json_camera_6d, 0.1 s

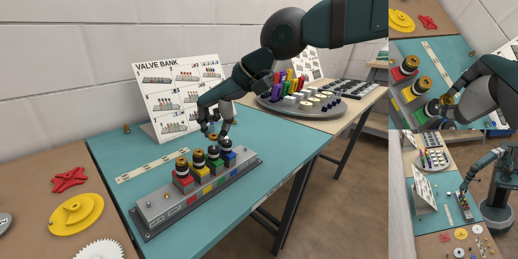R 45 11 432, 2 88 47, -87 -22 45, 10, tips 15 29 125, 15 62 126, 6 45 62. Base. Camera 360, -2 -88 -47
{"arm": {"position": [0.045, 0.011, 0.432], "rotation": [-0.500, 0.420, -0.757, -0.866, -0.222, 0.448], "gripper": 0.010, "thumb": [0.015, 0.029, 0.125], "index": [0.015, 0.062, 0.126], "middle": [0.006, 0.045, 0.062]}, "base": [0.000, 0.000, 0.000]}

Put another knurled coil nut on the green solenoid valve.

{"arm": {"position": [0.047, 0.022, 0.439], "rotation": [-0.501, 0.421, -0.756, -0.865, -0.221, 0.450], "gripper": 0.000, "thumb": [0.015, 0.039, 0.122], "index": [0.017, 0.051, 0.122], "middle": [0.006, 0.045, 0.062]}, "base": [0.000, 0.000, 0.000]}
